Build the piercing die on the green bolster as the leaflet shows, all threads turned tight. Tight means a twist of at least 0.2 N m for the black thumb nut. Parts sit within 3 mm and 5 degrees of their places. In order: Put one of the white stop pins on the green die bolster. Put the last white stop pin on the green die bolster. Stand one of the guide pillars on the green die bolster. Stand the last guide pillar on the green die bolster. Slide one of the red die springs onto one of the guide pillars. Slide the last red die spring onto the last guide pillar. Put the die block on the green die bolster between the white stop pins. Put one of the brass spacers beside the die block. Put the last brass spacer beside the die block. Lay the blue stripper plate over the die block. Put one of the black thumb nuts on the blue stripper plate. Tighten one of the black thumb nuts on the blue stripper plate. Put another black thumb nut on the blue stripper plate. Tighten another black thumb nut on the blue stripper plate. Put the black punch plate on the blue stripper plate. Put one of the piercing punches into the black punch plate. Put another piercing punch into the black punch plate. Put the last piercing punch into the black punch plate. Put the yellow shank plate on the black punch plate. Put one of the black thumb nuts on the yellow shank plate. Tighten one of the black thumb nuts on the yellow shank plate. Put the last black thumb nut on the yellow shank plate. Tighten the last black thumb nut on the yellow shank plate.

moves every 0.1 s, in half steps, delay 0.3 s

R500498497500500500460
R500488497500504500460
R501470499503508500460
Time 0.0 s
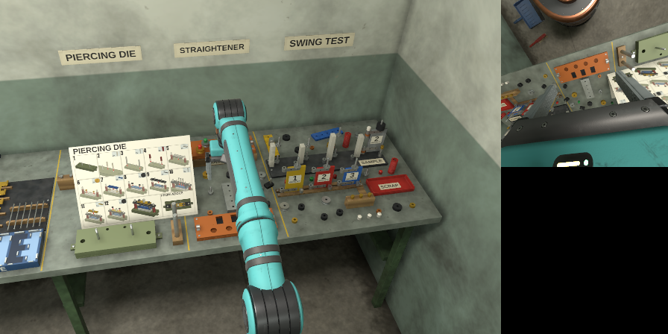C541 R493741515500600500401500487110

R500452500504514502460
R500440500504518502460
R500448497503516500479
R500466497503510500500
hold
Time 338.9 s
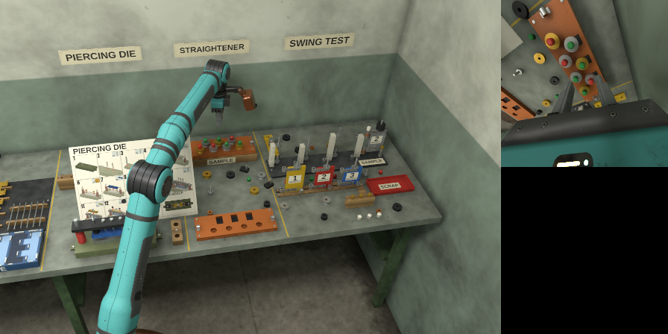C541 R483779639503600500507500600041

B503445499
B503448499
B503453499
B503457500
B502462500
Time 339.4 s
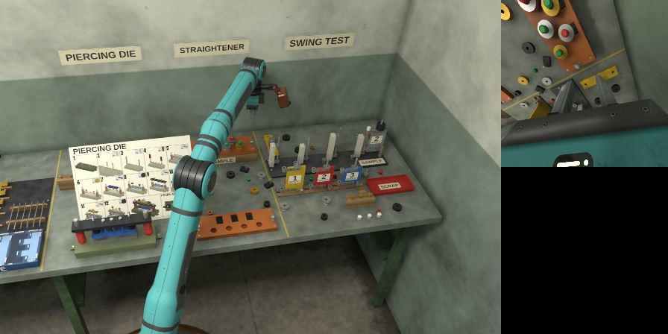C541 R517779644503600500507500600041

B502467500
B502472499
B501477499
B501482500
B501487500
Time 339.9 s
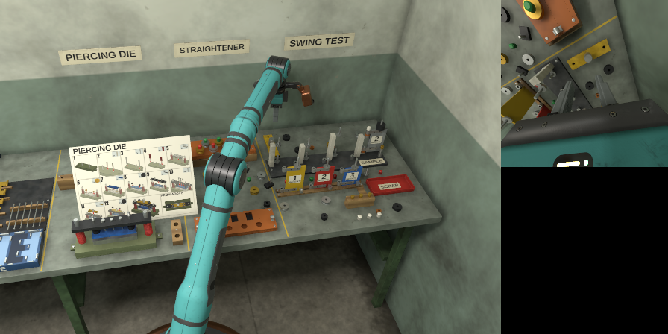C541 R539779648503600500507500600041

B501493500
hold
hold
hold
hold
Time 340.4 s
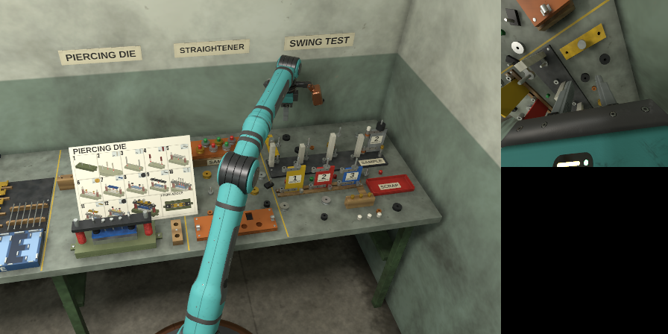C541 R548779650503600500507500600041

R482526501
R460556505500500503500
R443590507
R439608509501500504500
R450610506
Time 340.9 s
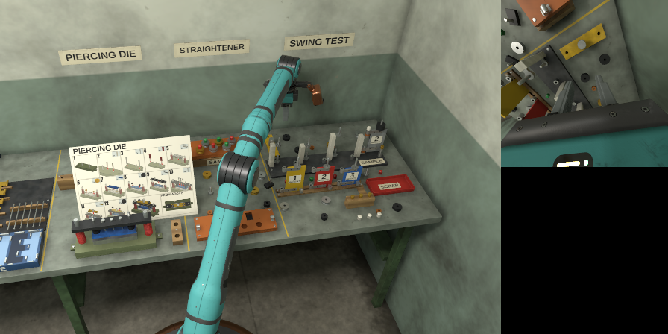C541 R548780650503600500507500600041

R463598505500500503500
R477566502
hold
hold
hold
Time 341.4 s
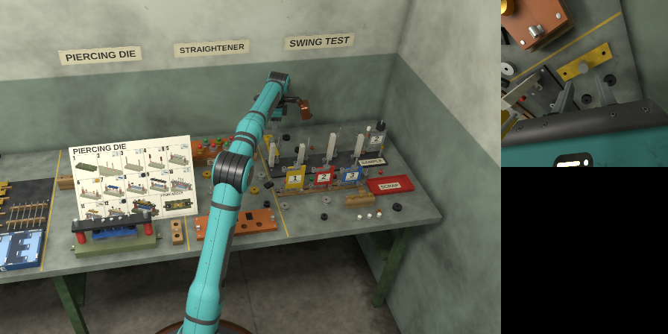C541 R537800652501600500507500600041

hold
R497520497
R494544494501500501500
R494562494
R497562494
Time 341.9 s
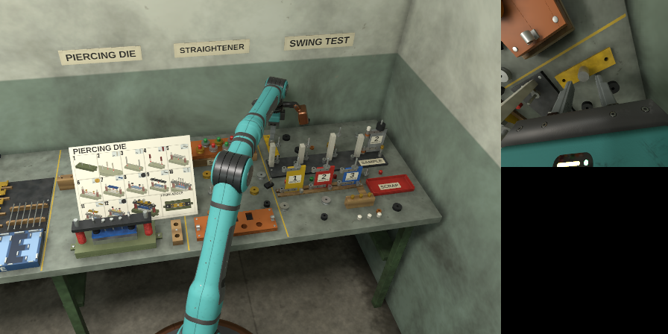C541 R536805652500600499507501600041

R499546496
hold
R499508499
hold
R499498499500500500460
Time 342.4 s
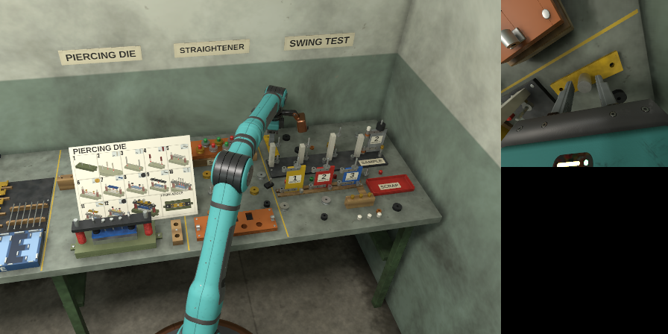C541 R536815652499600500507500600041

hold
hold
hold
hold
hold
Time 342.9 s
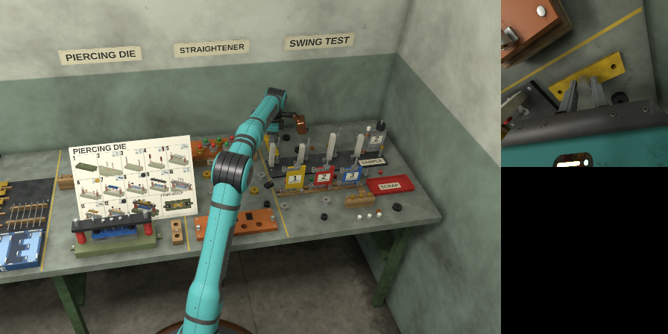C541 R536817652499600500507500600024

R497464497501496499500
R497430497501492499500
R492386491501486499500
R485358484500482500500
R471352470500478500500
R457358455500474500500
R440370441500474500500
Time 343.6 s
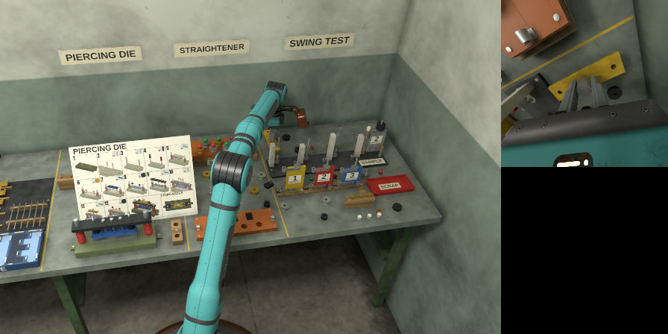C541 R535807651500600500502500600024

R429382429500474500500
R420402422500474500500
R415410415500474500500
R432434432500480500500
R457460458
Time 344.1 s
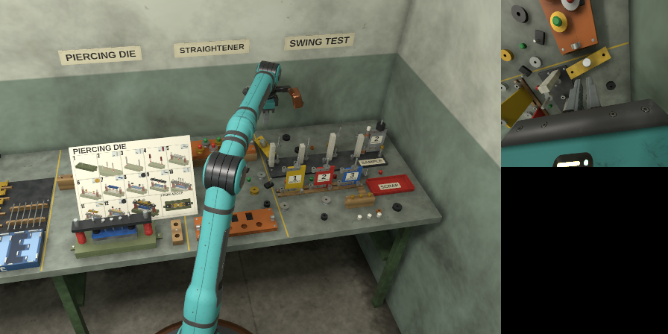C541 R525780642500600500484500599000

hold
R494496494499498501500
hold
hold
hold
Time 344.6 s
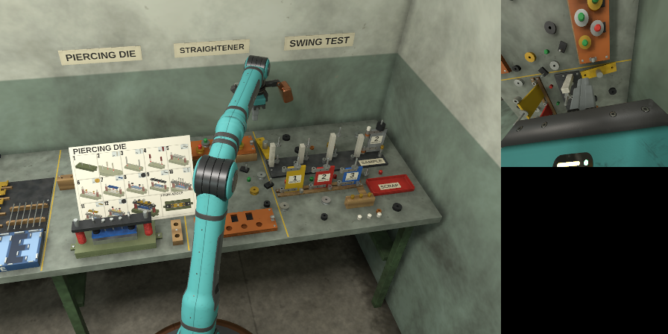C541 R515770632500600500474500597000

R511524512500498500500
R523554527500496500540
R539588543500496500540
R546608550500494500531
R548618553501494499500
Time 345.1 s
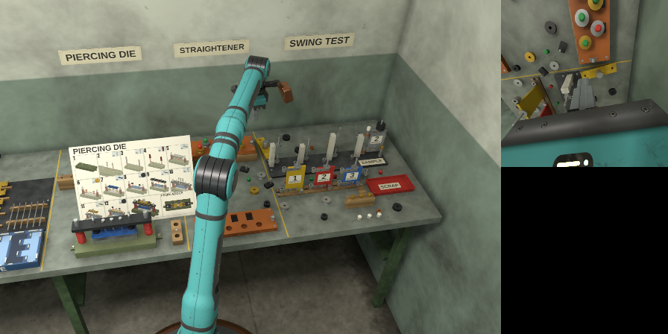C541 R516772632500600500473500596000

R547620552501494499500
R540610545501494499500
R530592535
R519560520500496500500
hold
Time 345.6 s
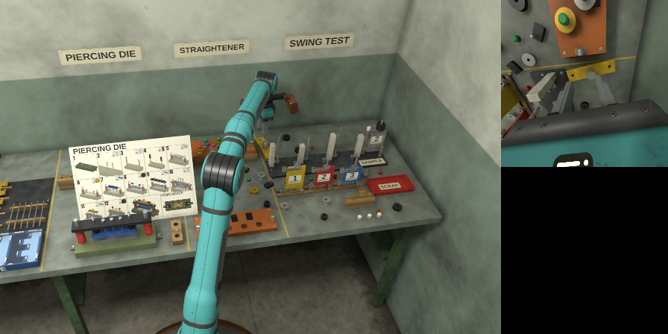C541 R525795643500600500469500595041

hold
hold
hold
R499498499
hold
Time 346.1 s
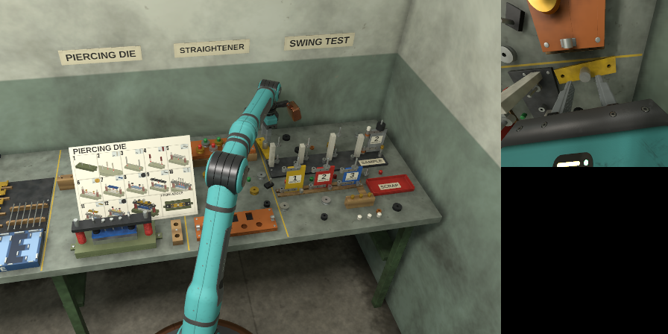C541 R529805647500600499467500594041

R499510499501500499500
R499532499
R499552499
R499564499
R499556499
R499536499
hold
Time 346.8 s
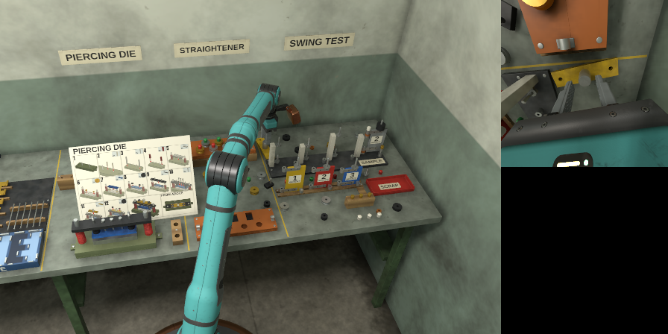C541 R529810647500600500467500594041

hold
hold
R499498499500500500460
hold
hold
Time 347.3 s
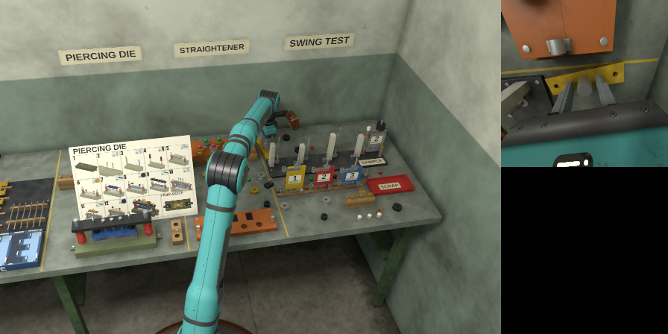C541 R529817647500600500467500594041

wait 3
R499472499
R500446497
R499414496501496499500
R500388492501490499500
R502370490501484499500
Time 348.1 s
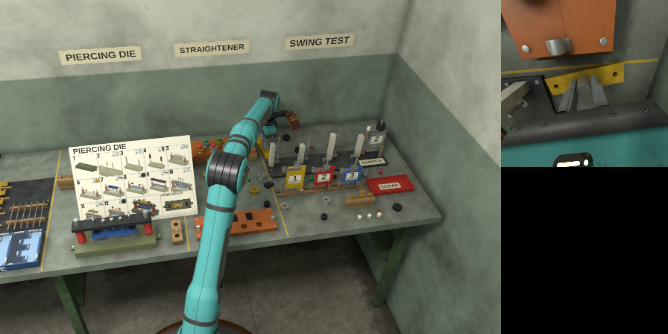C541 R529817647500600500467500594025

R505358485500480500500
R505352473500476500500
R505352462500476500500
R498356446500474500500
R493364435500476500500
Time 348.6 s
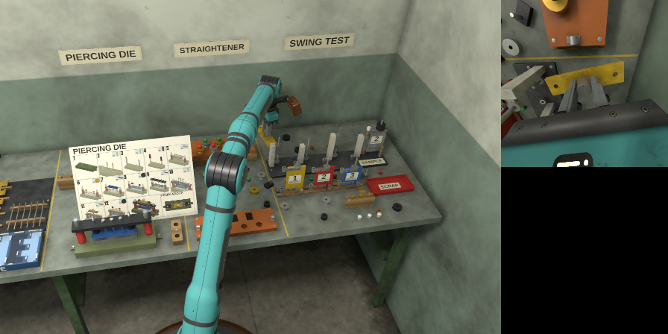C541 R529796646501600500460500592025

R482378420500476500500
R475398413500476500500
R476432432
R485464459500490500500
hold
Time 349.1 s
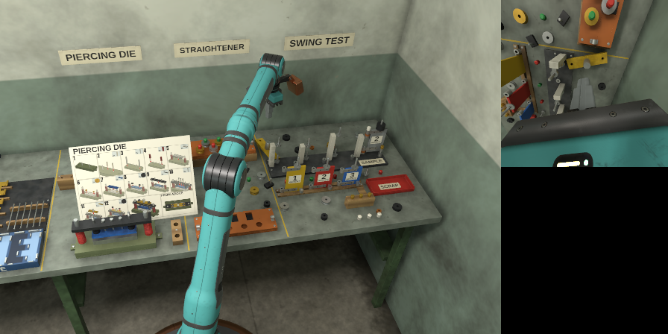C541 R529768635500600500445500584000

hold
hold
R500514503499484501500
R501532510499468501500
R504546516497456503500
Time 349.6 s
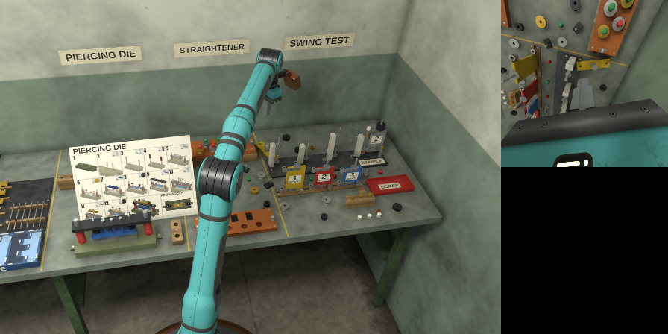C541 R526760627500600500439500579000

R504550518497452503540
R505550517496450504540
R505550517496450504540
R504550516497450503525
R504550516497450503500
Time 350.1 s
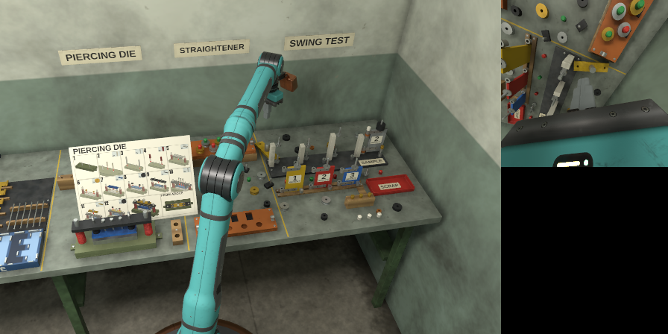C541 R527766629499600499424500565005

R504552516496450501500
R507550516496450501500
R505550514496450501500
R505550514496450501500
R505552514494450500500
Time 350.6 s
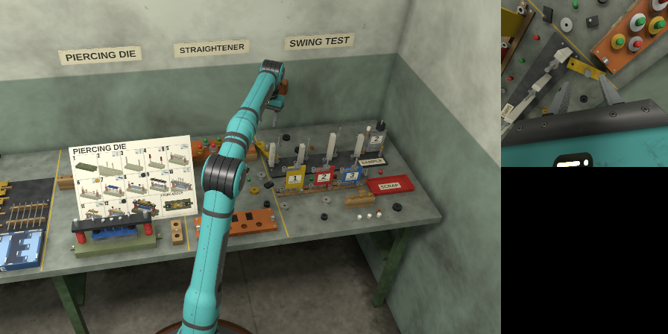C541 R528777633498600495406500534052

R505552514494450500500
R504552513496450498500
R504552513496450498500
R504552513496450498500
R505552511496450498500
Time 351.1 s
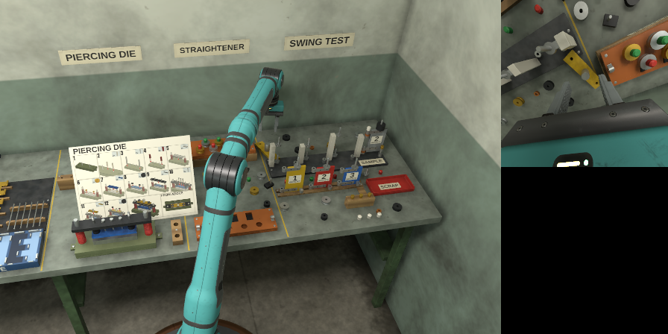C541 R530789637500600491400500499052

R504552507496450498500
R503550506496454498500
R503536503496466498500
hold
hold
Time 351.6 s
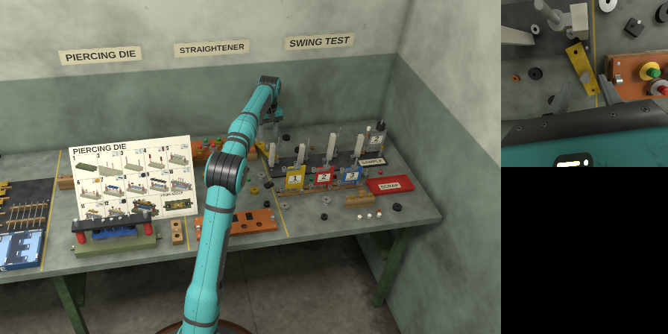C541 R531800639505599489407500464052

R499498499
hold
hold
R496516498
R494536497503502500500
R493554498
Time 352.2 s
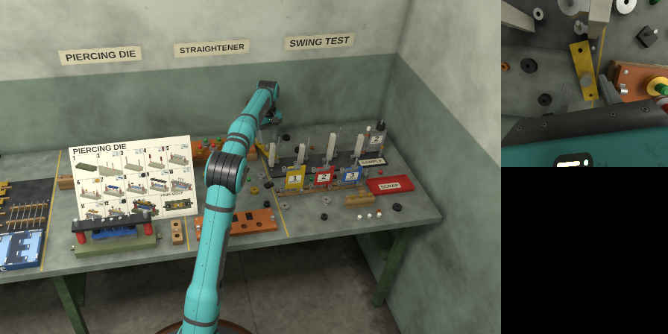C541 R531805640507599487413500450052

R496558498
R499560499
R499556499
R499540499
R499520499
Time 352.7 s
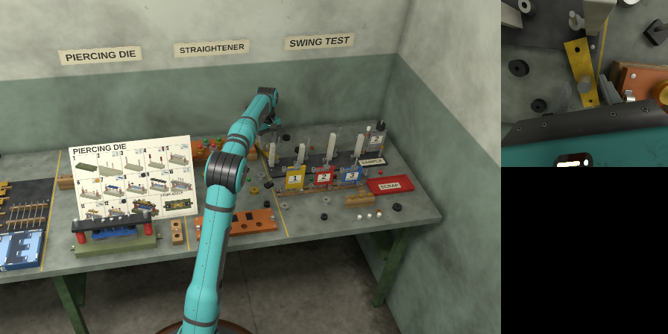C541 R531813640507599488413500451052

hold
hold
hold
R499498499500500500460
R499498499500500500460
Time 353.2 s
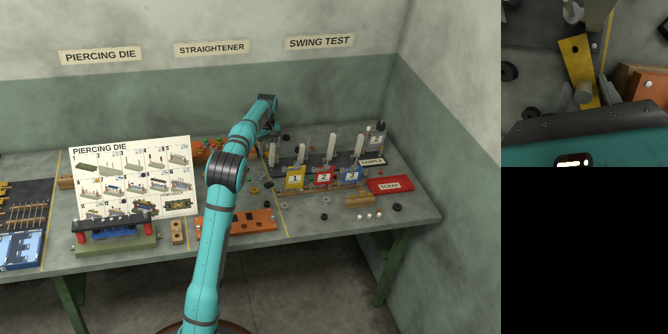C541 R531820640507599488413500451052

R499498499500500500460
R499496499500500500490
R499496499500500500490
R499496499500500500490
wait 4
R499488499
R503478500
R508464503
R513456505
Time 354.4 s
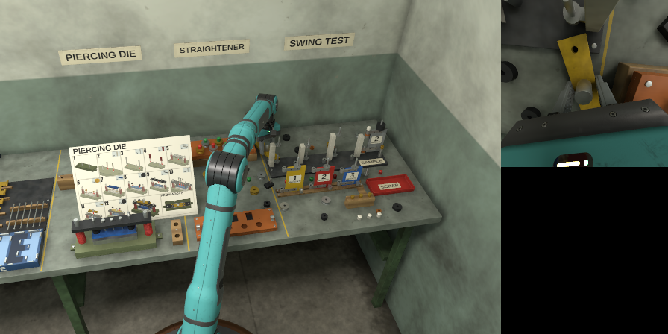C541 R531820640506599488413500451040

R513460505
hold
hold
R499490499
hold
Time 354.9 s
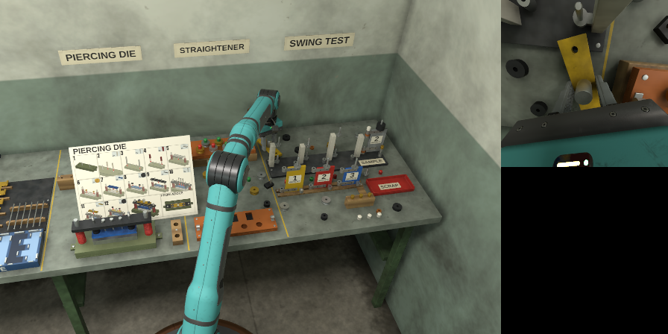C541 R533815641506599488413500451040

hold
R499462499
R499434499
R499406499
R499396496
R499392499
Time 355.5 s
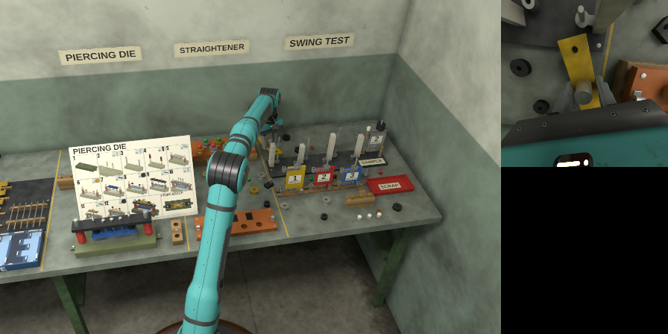C541 R533812641506599488413500451040

R500390497500498500500
R500382494500494500500
R502374487500490500500
R503368472501484499500
R504368449503480500500
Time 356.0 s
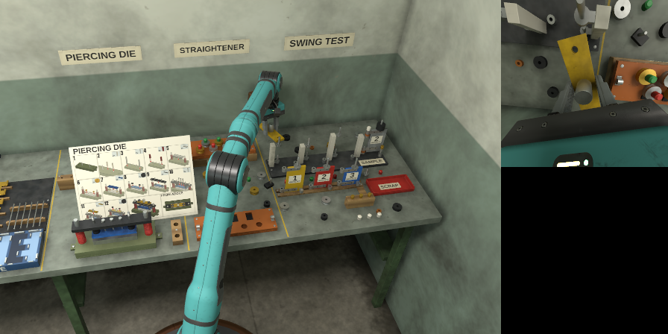C541 R533792641506599488413500451040

R495378422503478500500
R479392401501478501500
R461414385501476501500
R447432379501476501500
R435450374501476501500
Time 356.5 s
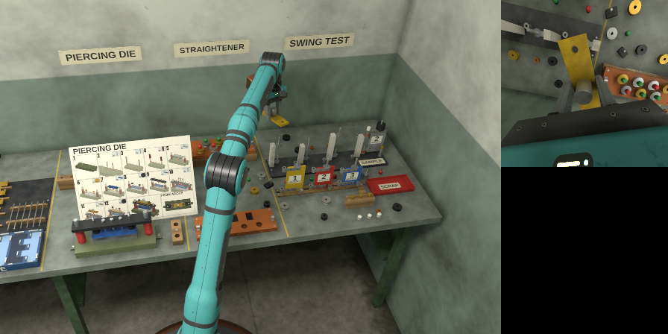C541 R534768633508599491420500440040

R426462374501476501500
R419474375501476501500
R415480377501476501500
R409486379501476501500
R406490382501476501500
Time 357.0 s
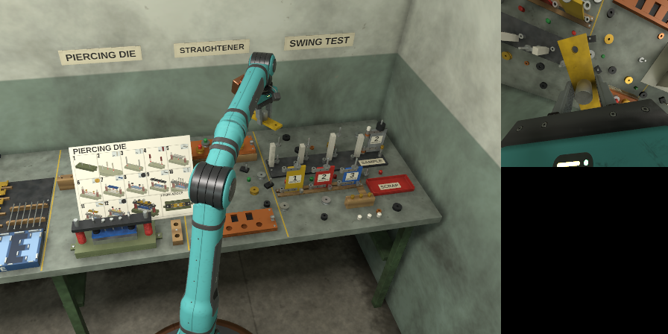C541 R522757609508599493431501427040

R402496383500478503500
R399498386500478503500
R398502388500476503500
R395504390501476501500
R395506393501476501500
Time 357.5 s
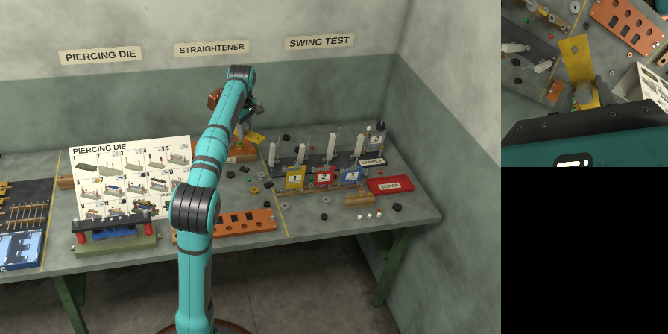C541 R503756585508600495444501417040

R393508395500476503500
R392510396500476503500
R390512397500476503500
R389514402500476503500
R387514403500476503500
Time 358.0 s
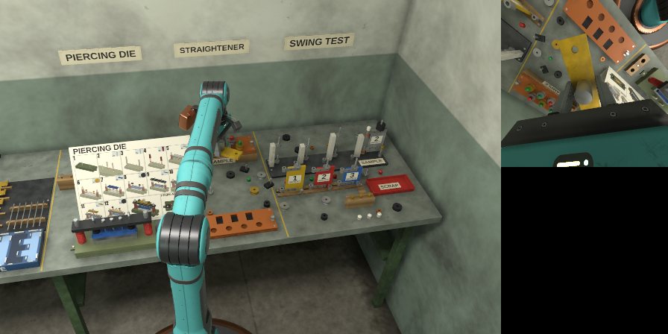C541 R482758563508600497459501409040

R387516406500476503500
R385518406500476503500
R382520408500476503500
R380520413500476503500
R379522417500478503500
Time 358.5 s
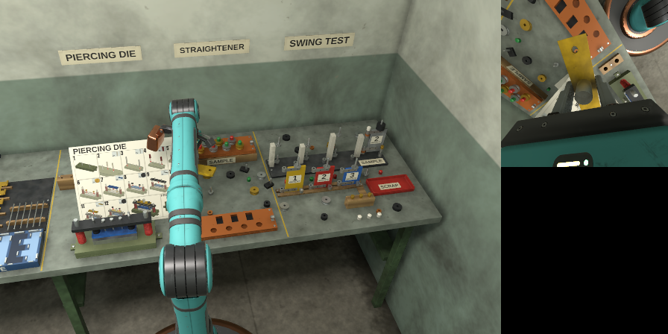C541 R459762543507600499476501403040

R377524418498476504500
R374526421498476504500
R373526425498476504500
R368530432500476503500
R367532439500476503500
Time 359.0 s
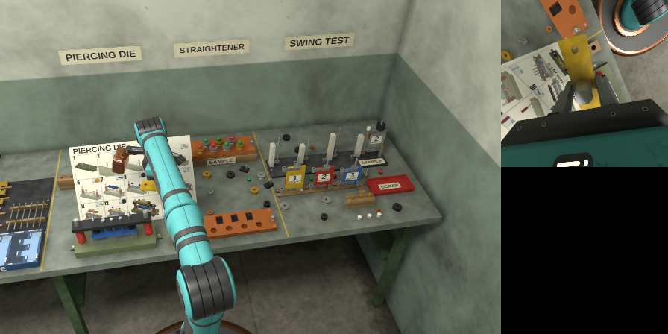C541 R435768526507600500492500400040

R364536451498476504500
R365540463498478504500
R382546483498480504500
R405546499500482503500
R440532507
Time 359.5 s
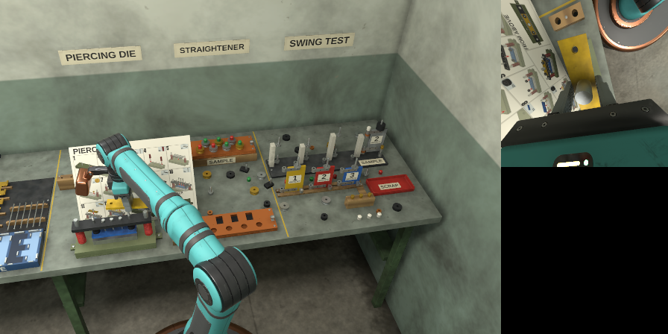C541 R409776514505600501509500400040

R469514505
hold
hold
hold
hold
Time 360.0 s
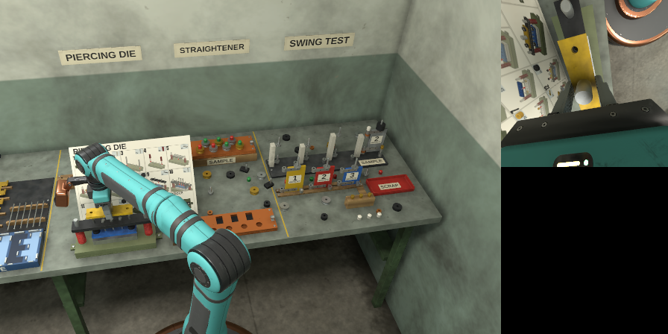C541 R394783514504600501519500402040

hold
hold
R504496499
R506496500
hold
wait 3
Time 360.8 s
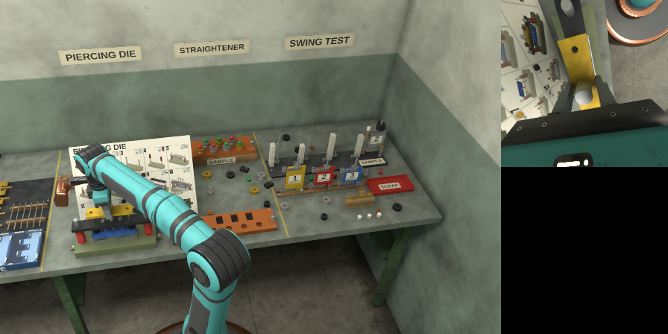C541 R394784514504600501519500402040

R500496497
R502498496499498501500
R502502496
R503506497
R501508499
R501510499
R501510499
